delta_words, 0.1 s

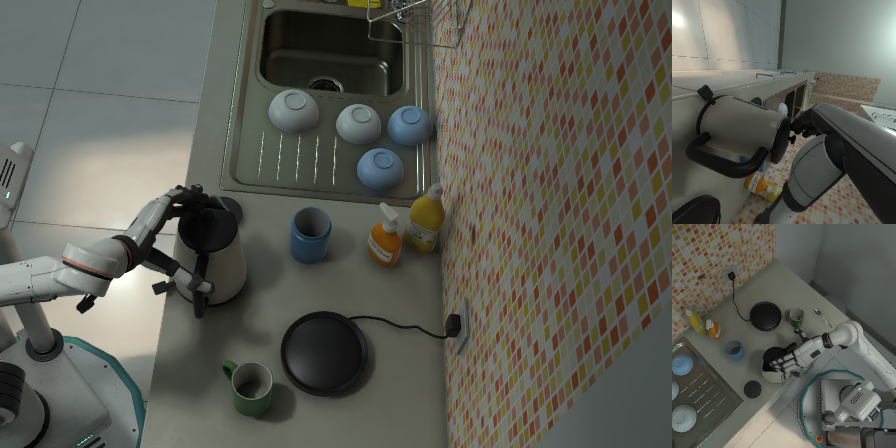R -115 1377 836, 81 56 14, -23 10 97, 136, tips 21 -26 169, 21 158 170, 4 159 172, -18 160 166, -40 157 139. Camera 1599, 9 83 55, 99 -10 0

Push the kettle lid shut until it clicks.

R right 2 down 4 near 1 tipnear 3t500500499i514501501m501500500l500500500
